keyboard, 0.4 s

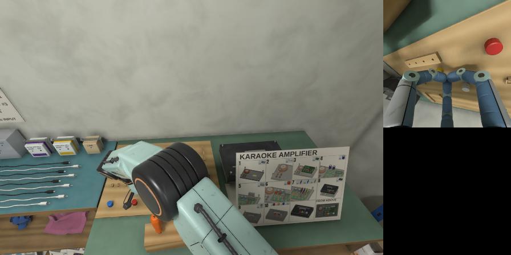R -158 709 411, 36 92 17, -65 12 75, 2, tips 0 -10 132, 8 4 132, -8 5 132. Base. Camera 762, 0 66 75, 100 0 0

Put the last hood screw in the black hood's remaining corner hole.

> d14 r3 s6 k5 q19 l19 x2
